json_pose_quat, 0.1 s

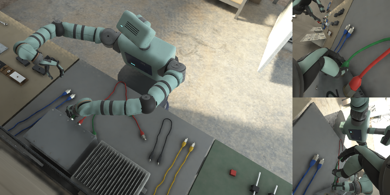R 495 -315 154, 29 44 -85, -84 54 0, 34, tips 13 16 104, 20 63 106, 5 63 105. L 604 -119 56, 26 -2 -97, 7 100 0, 12, tips 16 -29 103, 21 -53 106, 5 -53 105. Base. Camera 888 424 1141, -49 -22 -85, -53 84 9
{"right": {"position": [0.495, -0.315, 0.154], "rotation": [0.240, -0.459, 0.845, 0.132], "gripper": 0.034, "thumb": [0.013, 0.016, 0.104], "index": [0.020, 0.063, 0.106], "middle": [0.005, 0.063, 0.105]}, "left": {"position": [0.604, -0.119, 0.056], "rotation": [0.132, 0.032, 0.991, -0.006], "gripper": 0.012, "thumb": [0.016, -0.029, 0.103], "index": [0.021, -0.053, 0.106], "middle": [0.005, -0.053, 0.105]}, "base": [0.000, 0.000, 0.000]}

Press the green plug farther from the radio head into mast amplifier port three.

{"right": {"rotation": [0.241, -0.459, 0.845, 0.131], "index": [0.020, 0.063, 0.105]}, "left": {"position": [0.601, -0.119, 0.056], "rotation": [0.128, 0.032, 0.991, -0.004], "gripper": 0.001, "thumb": [0.020, -0.063, 0.083], "index": [0.016, -0.030, 0.096], "middle": [0.004, -0.033, 0.095]}}
